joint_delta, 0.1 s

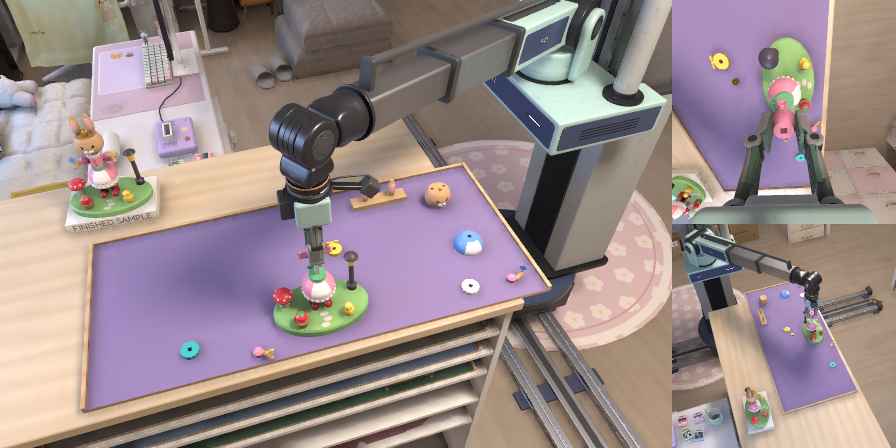R joints -32 100 200 200 0 -101 -143, 765 450 1005, 0 -1 -100, 8 100 -1, 26. Torso joints 591. Base. Camera 879 1042 1669, -17 -68 -71, -96 29 -4

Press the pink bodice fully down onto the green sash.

R500497500500500503500475
